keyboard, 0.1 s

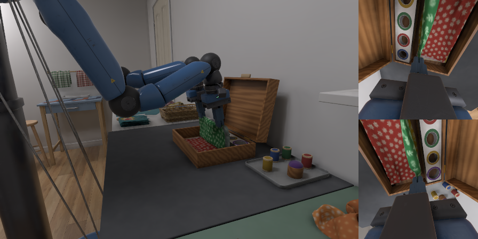R 146 202 740, 17 98 6, 94 -18 30, 2. L 96 202 899, 17 98 5, -94 18 -29, 2. Base. Camera 332, -1 24 97, 100 4 0

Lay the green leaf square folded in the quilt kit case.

R> a6 f6 s2 j1 z2 L> a6 f6 s2 j1 z2
